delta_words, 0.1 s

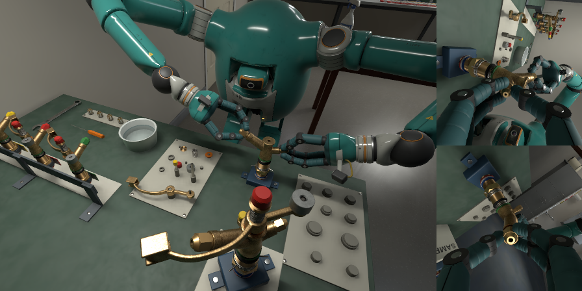R 64 370 446, 83 43 -37, 55 -47 69, 9, tips 0 -14 145, 12 12 146, -12 13 146. L 178 386 395, -85 39 36, -42 -91 -1, 2, tips 0 10 145, 12 -8 147, -12 -11 147. Base. Camera 537, 1 69 73, 100 -2 0

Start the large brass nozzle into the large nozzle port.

R right 4 up 3 away 1 tipaway 21 cw 10 tipright 10 close 9t500510496i500494498m500494497 L right 2 away 1 tipnear 22 cw 9 tipleft 10 close 2t500492496i500507497m500507497 B500500500
